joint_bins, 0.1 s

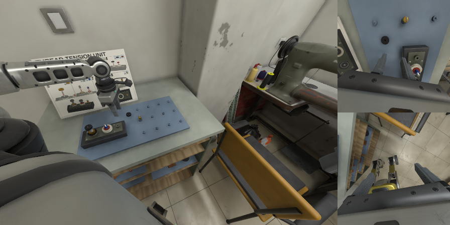R joints 131 57 -96 129 -55 98 -106, 282 -192 295, 0 0 -100, 0 -100 0, 110. L joints 69 94 -78 112 88 -81 -36, 326 448 86, -1 0 -100, -82 -58 1, 39. Torso joints 434. Base. Head 30 45. Camera 111 41 460, 61 35 -71, 50 -87 0

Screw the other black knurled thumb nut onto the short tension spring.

128 128 128 128 128 128 128 255 126 119 128 119 126 129 159 89 128 128 128 128 128 128
